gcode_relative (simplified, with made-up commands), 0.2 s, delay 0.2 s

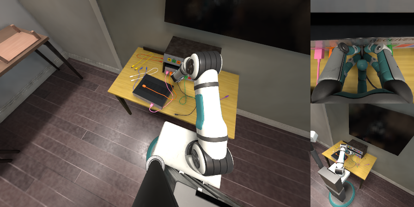R 713 253 813, 67 0 -74, -60 -59 -54, 19, tips 0 -21 146, 21 -7 147, 6 9 144, 12 -17 93, -12 -2 145. Base. Camera -3 211 1637, 39 16 -91, 37 -93 0

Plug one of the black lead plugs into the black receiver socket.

G91 G1 X0.0 Y0.0 Z0.0 A0.0 B0.0 C0.0 S25.6
M100 (index) 1.3 -1.0 0.5
M100 (middle) 2.8 3.2 0.5
M100 (little) -4.0 -1.3 0.5
